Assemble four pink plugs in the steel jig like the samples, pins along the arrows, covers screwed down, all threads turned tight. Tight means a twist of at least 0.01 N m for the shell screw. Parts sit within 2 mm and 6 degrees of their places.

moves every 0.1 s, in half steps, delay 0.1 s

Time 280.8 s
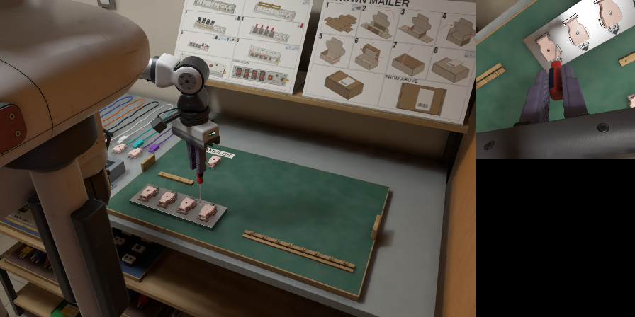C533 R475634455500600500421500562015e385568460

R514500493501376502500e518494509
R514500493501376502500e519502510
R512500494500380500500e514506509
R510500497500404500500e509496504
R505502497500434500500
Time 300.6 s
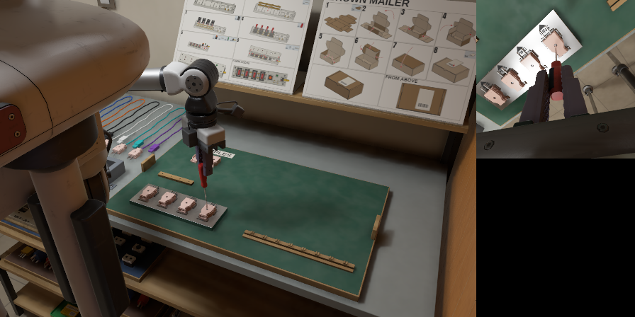C533 R479636454500600500564500423015e391589468

R498500501500386500500
R498500501500384500500
R499500498498382501500
R499500498500382500500
R500500500500382500500e498472492
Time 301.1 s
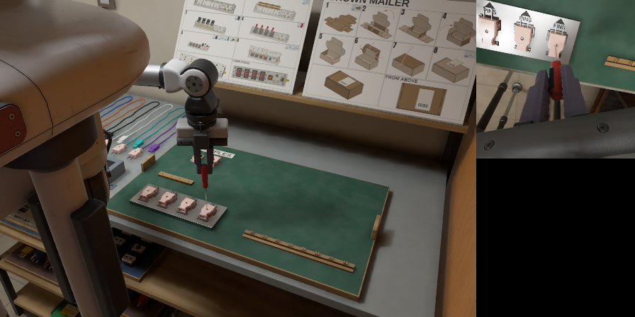C533 R479636454500600500600500509015e390580466

R500500500500384500500e497482495
R500500500500384500500
R499500498500382500500
R499500498500382500500
R499500498500382500500
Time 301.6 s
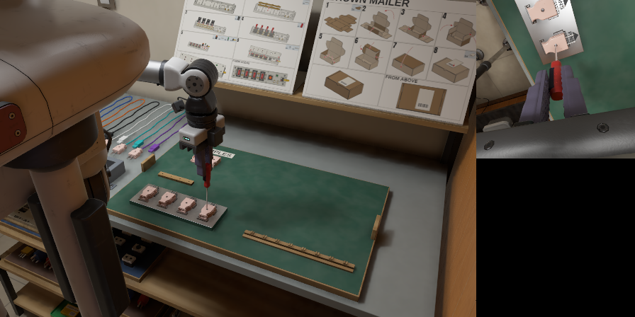C533 R479636454500600500545500589015e389573464

R500500500500384500500e502486495
R500500500500384500500e500500500
R500500500500384500500e501504502
R500500500500382500500e500502500
R502500499500382500500e502496499
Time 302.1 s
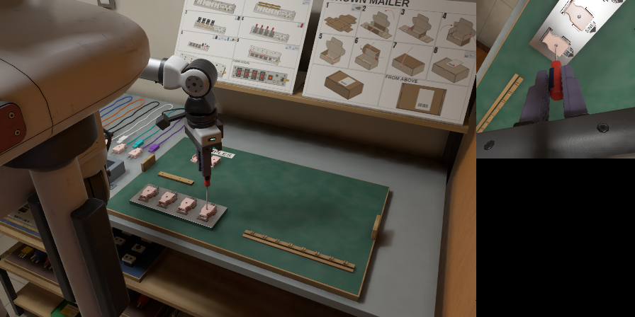C533 R479635454500600500448500585015e389568463

R500500500500382500500e503492496
R500500500501384502500e502504504
R500500500500384500500e501506502
R502500499500382500500e501504502
R500500500500396500500e499508503
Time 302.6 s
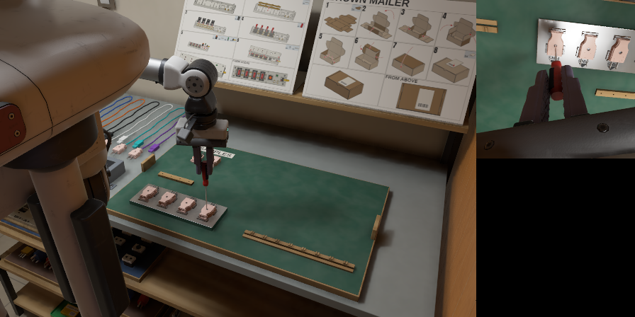C533 R479635453500600500400500501015e389568463

R500500500498422501500
R500500500498452501500
R500500500500478500500
hold
R500500500500500500500
